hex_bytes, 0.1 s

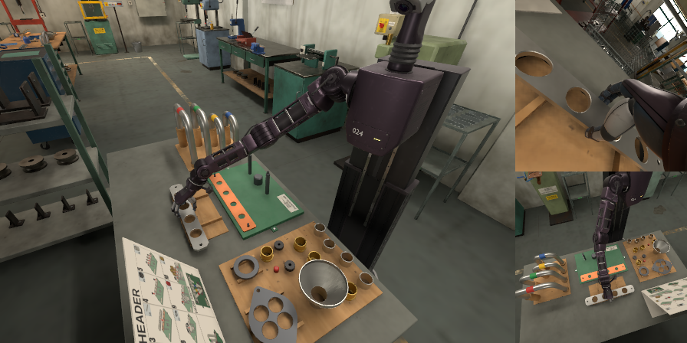R -282 719 684, -1 100 0, -88 0 -48, 50, tips 13 8 105, 20 71 105, 6 71 105, -8 34 52, -17 33 47. Base. Camera 741, 0 60 80, 100 -1 0

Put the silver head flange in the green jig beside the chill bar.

8047FF7FA80080080090C800800800800800800800800800800800800800800800800800800
